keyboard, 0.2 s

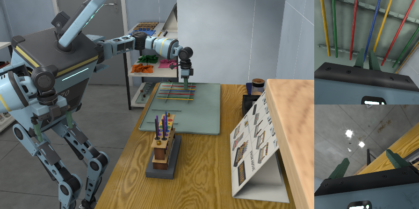R -401 571 965, 0 100 0, 71 0 70, 110. L 140 754 1747, 0 100 0, 19 0 98, 15. Base. Camera 804, -2 45 90, 100 5 0

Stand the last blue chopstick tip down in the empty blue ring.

L> f11
